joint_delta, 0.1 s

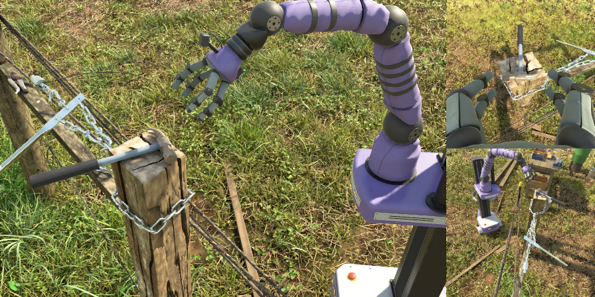R joints -30 17 -5 68 5 45 86, 652 302 1375, 67 36 -64, 47 -88 0, 92, tips 18 -54 147, 18 54 147, -18 54 147, -18 -54 147. Torso joints 580. Camera 468 1170 1917, 10 -78 -61, -99 -11 -1

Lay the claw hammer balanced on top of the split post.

done
